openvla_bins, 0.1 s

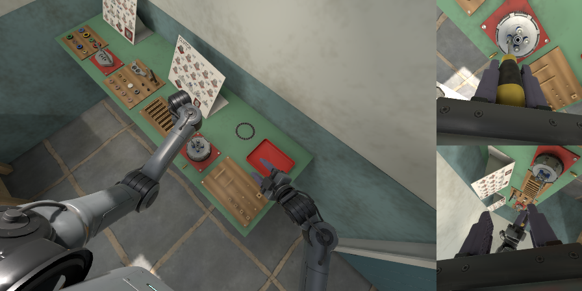R 153 84 729, -38 -48 79, -44 84 30, 52. L -136 -74 893, 0 39 92, 100 6 -2, 31. Base. Head 31 67. Camera 1837, 0 -39 -92

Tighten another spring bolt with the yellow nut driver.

128 128 128 128 128 128 140 128 128 128 128 128 128 0 128 128 128 128 128
